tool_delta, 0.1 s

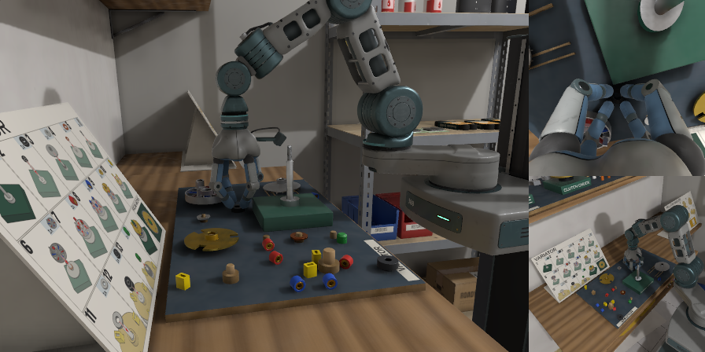R -65 255 836, 0 100 0, -77 0 -63, 24, tips 0 -22 157, 21 0 157, 0 21 157, -21 0 157. Base. Camera 1154, -1 24 97, 100 2 0

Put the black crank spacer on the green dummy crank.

R501501504500500500501t500500500i500500500m500500500r500500500 B500500500
